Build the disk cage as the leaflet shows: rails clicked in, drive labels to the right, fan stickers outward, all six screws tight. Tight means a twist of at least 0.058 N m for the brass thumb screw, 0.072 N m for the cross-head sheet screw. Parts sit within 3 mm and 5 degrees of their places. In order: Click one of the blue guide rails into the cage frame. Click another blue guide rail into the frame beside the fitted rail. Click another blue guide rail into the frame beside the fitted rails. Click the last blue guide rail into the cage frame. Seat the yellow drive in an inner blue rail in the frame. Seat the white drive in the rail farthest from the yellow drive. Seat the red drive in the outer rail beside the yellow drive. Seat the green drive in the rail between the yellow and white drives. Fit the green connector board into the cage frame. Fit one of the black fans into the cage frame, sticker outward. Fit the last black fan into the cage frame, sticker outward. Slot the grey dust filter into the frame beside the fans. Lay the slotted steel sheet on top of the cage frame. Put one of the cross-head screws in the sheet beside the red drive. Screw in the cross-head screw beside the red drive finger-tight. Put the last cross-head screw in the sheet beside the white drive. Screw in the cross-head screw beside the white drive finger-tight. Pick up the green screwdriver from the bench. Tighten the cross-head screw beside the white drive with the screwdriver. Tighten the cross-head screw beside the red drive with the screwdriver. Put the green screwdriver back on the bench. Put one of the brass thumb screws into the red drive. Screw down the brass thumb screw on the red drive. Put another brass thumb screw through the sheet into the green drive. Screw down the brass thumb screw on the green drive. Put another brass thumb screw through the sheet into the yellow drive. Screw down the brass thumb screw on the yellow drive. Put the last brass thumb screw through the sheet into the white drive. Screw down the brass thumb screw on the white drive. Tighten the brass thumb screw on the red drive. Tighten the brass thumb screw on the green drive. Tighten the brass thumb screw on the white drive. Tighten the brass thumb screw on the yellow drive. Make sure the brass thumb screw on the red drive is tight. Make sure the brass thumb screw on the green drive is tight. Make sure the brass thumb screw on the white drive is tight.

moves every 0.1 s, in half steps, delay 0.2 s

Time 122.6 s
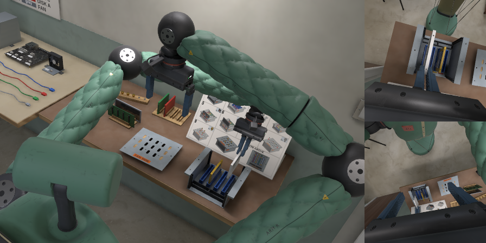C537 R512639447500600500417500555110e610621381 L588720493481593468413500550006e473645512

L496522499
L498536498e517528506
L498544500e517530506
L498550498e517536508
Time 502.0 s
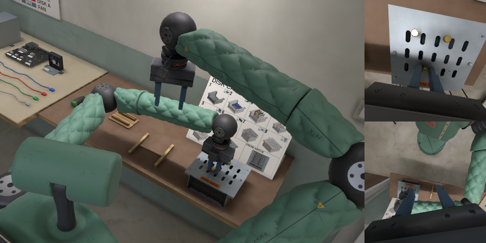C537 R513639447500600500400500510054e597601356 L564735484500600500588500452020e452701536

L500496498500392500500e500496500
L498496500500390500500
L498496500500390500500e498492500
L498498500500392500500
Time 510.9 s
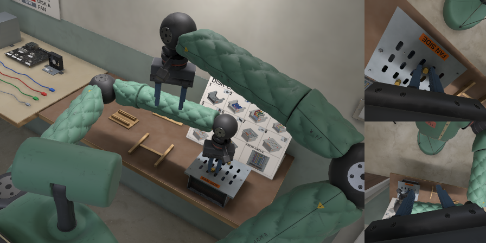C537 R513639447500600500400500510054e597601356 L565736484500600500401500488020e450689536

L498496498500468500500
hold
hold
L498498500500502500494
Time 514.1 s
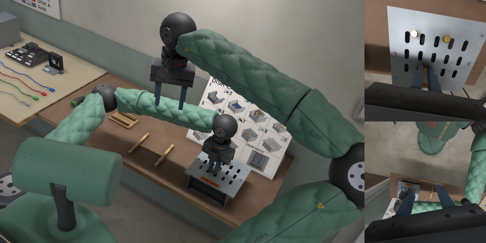C537 R513639447500600500400500510054e597601356 L564735484500600500568500427013e452701536

L498498500500608500500e502512500
L498498500500606500500
L498498500500578500500
L498498498500534500500
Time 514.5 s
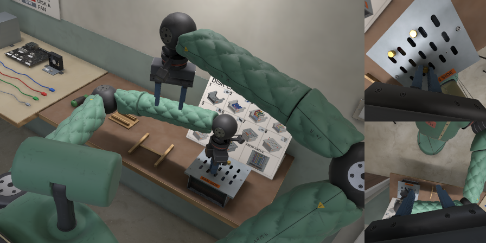C537 R513639447500600500400500510054e597601356 L564735484500600500492500400013e453703536

hold
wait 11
L498498498500500500510
L498498498500500500507
hold
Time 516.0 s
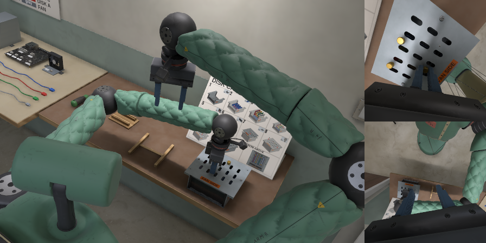C537 R513639447500600500400500510054e597601356 L564735484500600501478500403013e453703536

hold
L498496500500492500500
L498496500500454500500e500500500
L498496498500414498500
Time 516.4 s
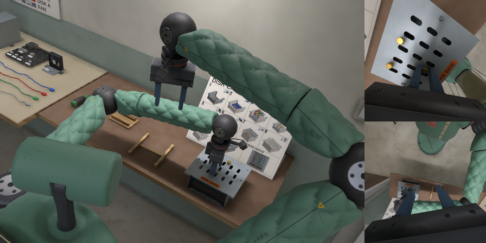C537 R513639447500600500400500510054e597601356 L564736484499600500480500402020e453703536

L498496498500396498500e498496500
L498498498500394500500
L498498498500394500500
L498498498500394500500
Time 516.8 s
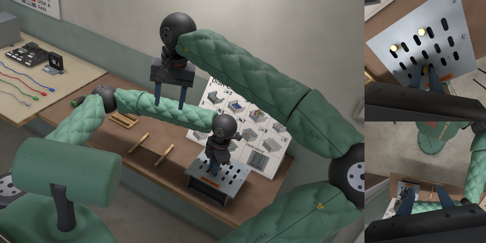C537 R513639447500600500400500510054e597601356 L564735484500600500550500413020e452702536

L498498498500396500500e500496500
L500496498500394500500
L500496498500392500500
L498498498500394500500e500498500
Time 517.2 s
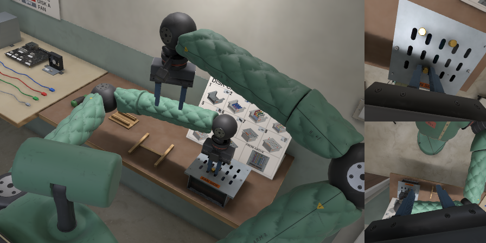C537 R513639447500600500400500510054e597601356 L564735484500600500597500477020e452700536

L498496498500394500500
L500496500500392500500
L500498500500392500500e500496500
L498498500500394500500
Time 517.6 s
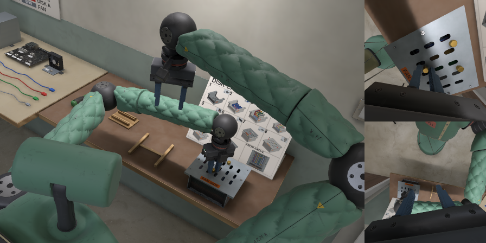C537 R513639447500600500400500510054e597601356 L565735484500600500583500555020e452699536

L498496500500412500500
L498496498500450500500
hold
hold
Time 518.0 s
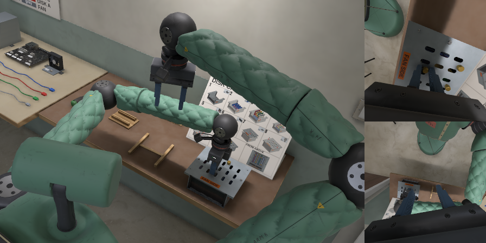C537 R513639447500600500400500510054e597601356 L565735484500600500536500593020e452697536

L498498500500502500494
hold
hold
hold
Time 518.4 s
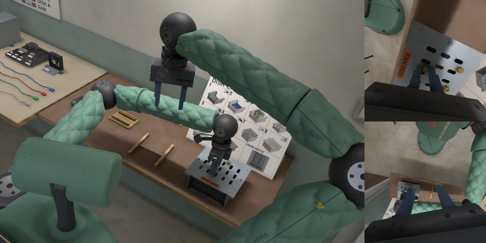C537 R513639447500600500400500510054e597601356 L565736484500600500536500593020e452697536

L498496498500500498495
hold
L498496498500502500496
L498496498500536500504e502504500
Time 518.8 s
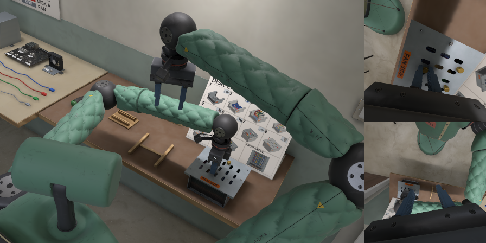C537 R513639447500600500400500510054e597601356 L565736484500600500536500593013e452697536

L496496499500580500500
L496496499500602500500
L498496498500606500500e504512499
L497498496500606500500
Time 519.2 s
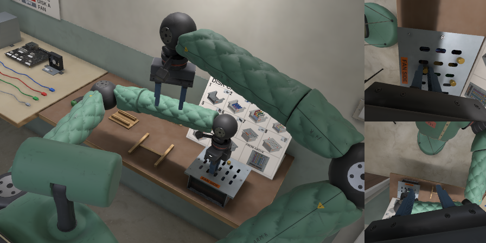C537 R513639447500600500400500510054e597601356 L565735484500600500576500565013e452698536

L496498499500608500500
L496498499500608500500e504516499
L496498499500608500500
L496498499500610500500e502510500
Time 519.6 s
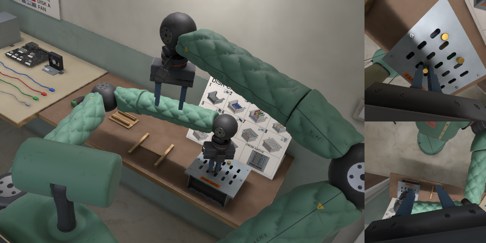C537 R513639447500600500400500510054e597601356 L565735484499600500599500490013e452700536

L496498501500608500500
L496496501500606500500
L496496501500606500500e502510500
L498498500500608500500
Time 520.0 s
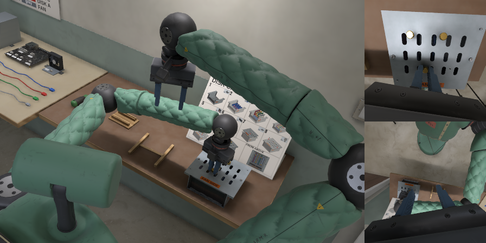C537 R513639447500600500400500510054e597601356 L564735484499600500560500420013e453702536

L498498500500608500500
L498498500500598500500
L498498500500558498500
hold
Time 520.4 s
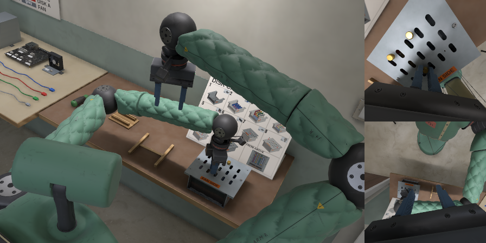C537 R513639447500600500400500510054e597601356 L564735484499600500486500401013e453703536

hold
L496498499500500500511
Le500500500
hold
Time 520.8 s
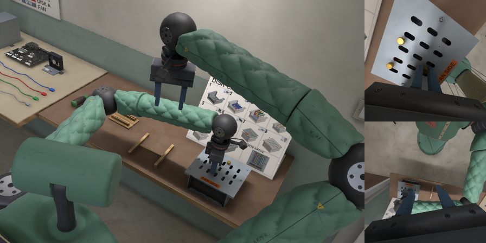C537 R513639447500600500400500510054e597601356 L564735484500600500478500403013e453704536

hold
L498496498
hold
hold
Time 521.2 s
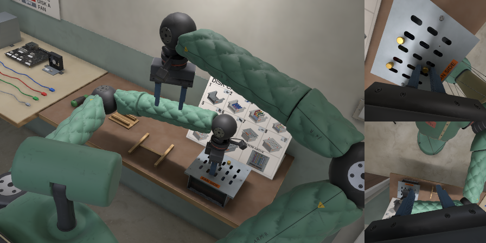C537 R513639447500600500400500510054e597601356 L564736484500600500478500403024e452703536

L498492500
L491468507
L483446519500496500500e482472505
L462460544500472500500e447446512
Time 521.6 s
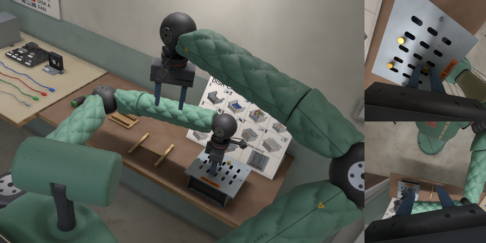C537 R513639447500600500400500510054e597601356 L564733485500600500478500403024e452702536

L440486570500448500500e416458519
L428500586500440500500e404492520
L423506594500438500500e405506516
L424508596500436500500e403514515
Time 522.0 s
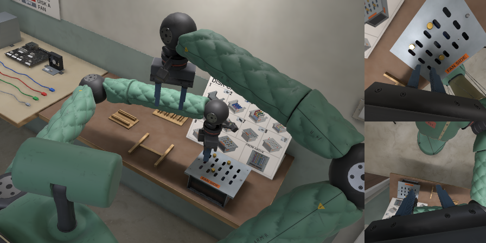C537 R513639447500600500400500510054e597601356 L553728499500600500510500400024e435693540

L423508595500438500500e406516510
L423506595500438500500e412512505
L423510593500438502500e413512501
L425506592500440500500e421508498
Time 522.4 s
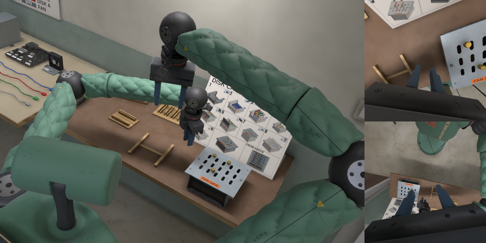C537 R513639448500600500400500510054e598601356 L535731521500600500556500417024e413695542

L425506594500438500500e420510496
L425504592500438502500
L427508590500440502500
L425508594502438500500
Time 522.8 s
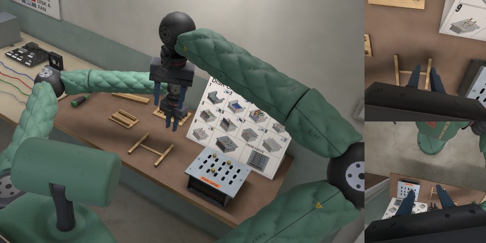C537 R512639448500600500400501510054e597601356 L519733542500600499588500452024e394696541

L425508592502438500500e444510490
L423506594500438502500e450502489
L425506592500440502500e458506490
L425506592502438500500e460512490
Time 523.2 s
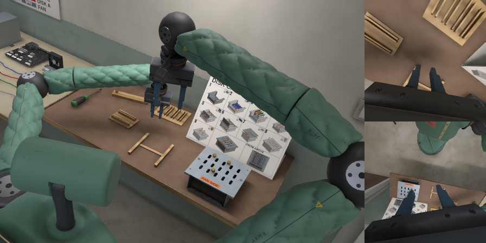C537 R512639448501600500400501510054e598601356 L502735563500600499600500498024e379698538

L425506594502438500500e466510491
L425506592500440502500e477504493
L427506590500440502500e479506493
L425504592502438500500e483506494
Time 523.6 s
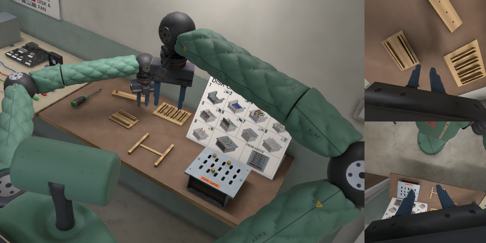C537 R512639448501600500400501510054e598601356 L485738585500600499590500544024e370699536

L425506594502438500500e491504497
L427506592502440502500
L429504592502438502500
L432504585502440500500
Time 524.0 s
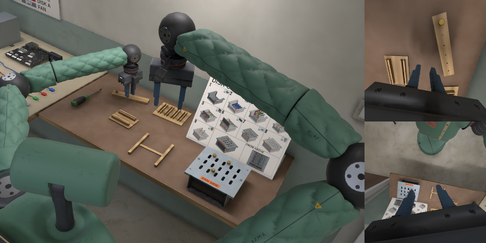C537 R512639448500600500400501510054e598602356 L468740606500600499560501580024e365700534

L440506574502446500500e513502504
Re504500514 L464512544502468500500
L487516518e515510508
Re502498514 L497510505
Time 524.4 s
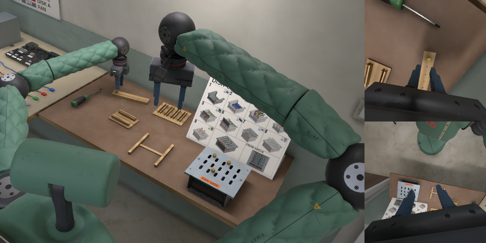C537 R512639448501600500400501510054e598602356 L455743622501600499526500597024e365700534

hold
hold
hold
hold
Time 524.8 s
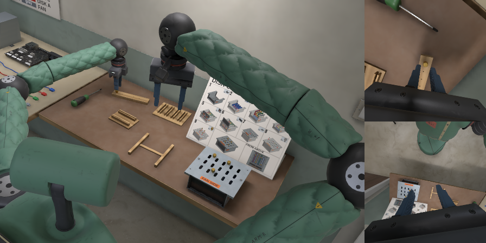C537 R512639448500600500400500510054e598601356 L455744623501600500525500597024e365702534

hold
hold
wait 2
L503496495
hold
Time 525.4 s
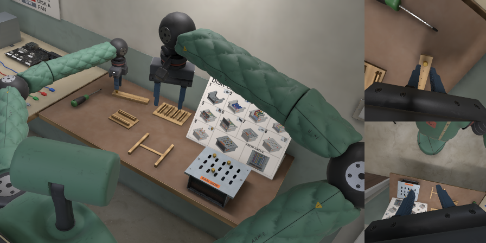C537 R512639448500600500400500510054e598601356 L455744623501600500526500597024e365702534

hold
hold
L498508498500498502500e515500506
L494520499
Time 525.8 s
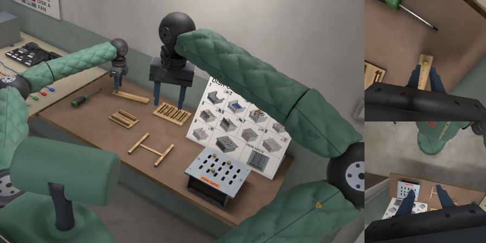C537 R512639448500600500400501510054e598601356 L455744623501600500526500597024e365702534

L493520497
L495516497
L498514498
L500512498
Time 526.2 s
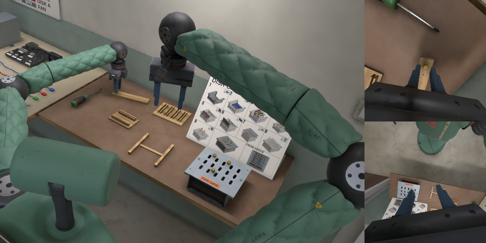C537 R512639448501600500400501510054e598601356 L454749623500600500525500597024e364703534

hold
hold
hold
hold
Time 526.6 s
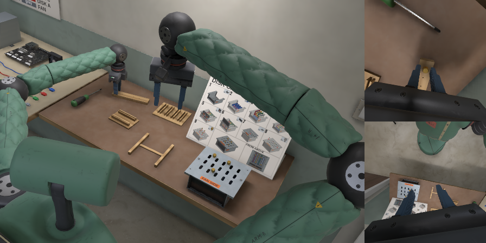C537 R512639448500600500400501510054e598601356 L454751623500600500525500597024e364703534

L500496498500500500476
hold
hold
L501496496
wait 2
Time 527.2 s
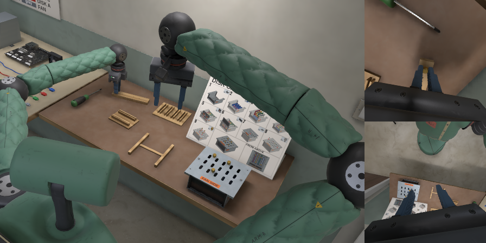C537 R512639448500600500400501510054e598601356 L454751623500600500525500597013e364704534

hold
L501480496
L506464489500498500500
L533464461500486500500
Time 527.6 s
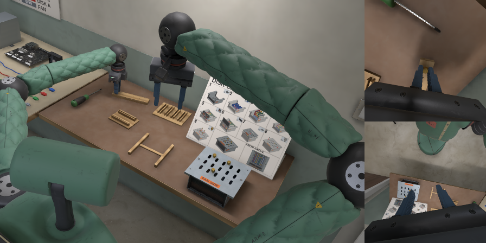C537 R512639448500600500400501510054e598601356 L454750623500600500525500597013e364703534

L560472428500474500500e513494504
L577478409500468500500e519492507
L582482403500466500500e524496509
L584486400498466500500e532502511
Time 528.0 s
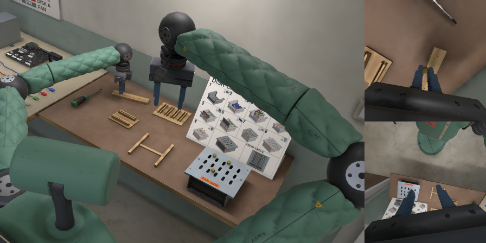C537 R512639448500600500400501510054e598601356 L465744610500600501508499600013e364701534

L582484401498466498500e532502511
L584484398498464498500e541502514
L582482401498464500500e547500515
L582486403500466500500e555496516
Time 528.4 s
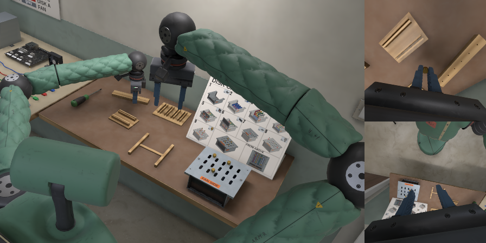C537 R512639448501600500400501510054e598601356 L483742588500600500481500598013e369700535

L584484400500466500500
L582482401498466500500
L582482401498466498500
L580484403500466498500e567494514
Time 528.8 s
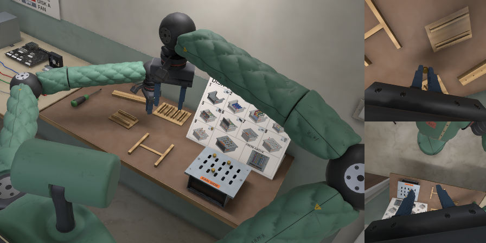C537 R513639448500600500400500510054e597602356 L502739567499600500456500590013e380699538

L582484401500466500500e579490514
L584484400500466500500e583486512
L582486403500466500500
L580484403500466500500
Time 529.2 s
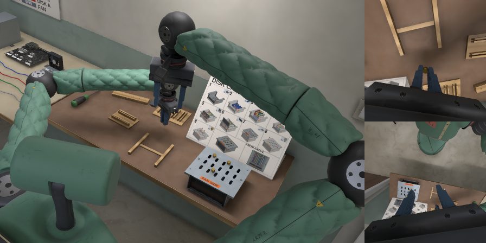C537 R512639448501600500400501510054e598601356 L520736545500600500434500575013e395695541

L582482401498466498500
L580484403498466498500e593486500
L582484403500466500500
L580484403500466500500
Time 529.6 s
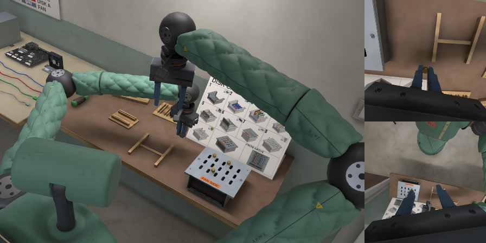C537 R513639448500600500400501510054e597601356 L538733524500600499417500555013e414692542

L582484401500464500500
L580482403500466500500e606484482
L580484403500466498500e602484479
L580484401500466498500e609486471
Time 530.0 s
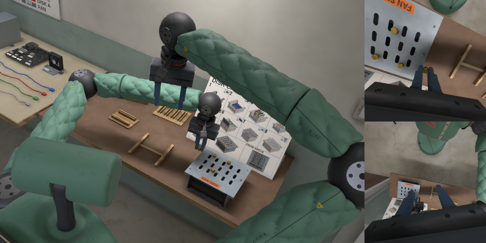C537 R513639448500600500400500510054e597601356 L556730503499600500405499532013e437688539

L578486403500466500500e606488468
L575494410500468498500e602492464
L563504424500472498500
L534520454500484498500
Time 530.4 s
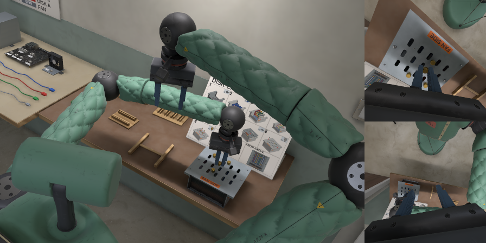C537 R513639447500600500400500510054e597601357 L574728482500600500400500506013e459684532

L508526487
L496518501
L496504501500500500500
hold
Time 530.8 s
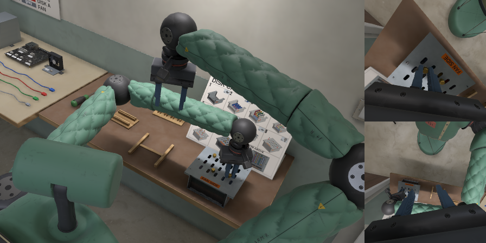C537 R513639448500600500400500510054e597601357 L579733477500600500400500499013e465686530

hold
hold
hold
hold
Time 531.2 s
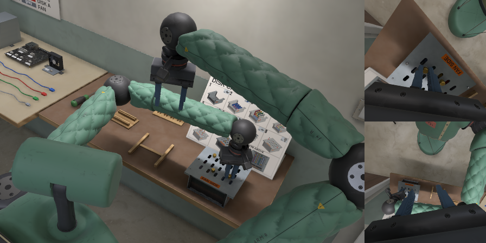C537 R513639447500600500400500510054e597601356 L579733476500600500400500499013e466686530

hold
hold
L496498501
L494498501
hold
